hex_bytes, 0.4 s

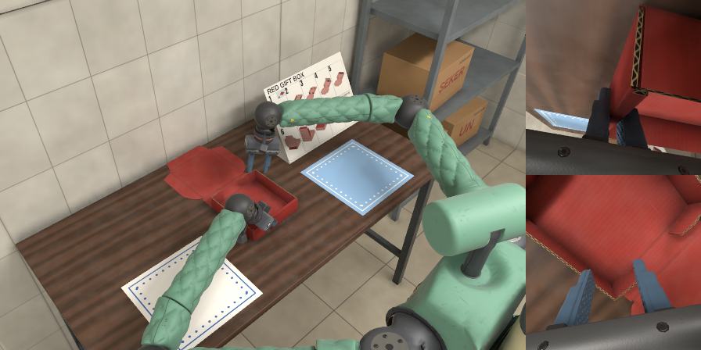R -22 1096 1229, -16 98 -14, -97 -19 -18, 44. L 24 1179 1062, 46 77 44, -69 0 72, 9. Base. Camera 1214, 0 68 74, 100 0 0

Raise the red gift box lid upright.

6999958368DF76FB308F97FF7FC801800800800FF5800800800
